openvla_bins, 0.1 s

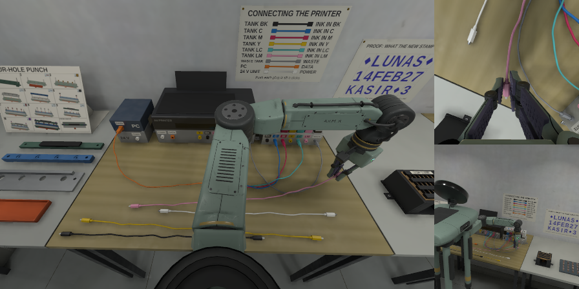R 405 100 589, 0 71 71, -46 -63 63, 11. Base. Head 0 45. Camera 567, 0 -71 -71

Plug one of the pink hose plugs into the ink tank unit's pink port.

127 119 136 128 109 108 0 128 128 128 128 128
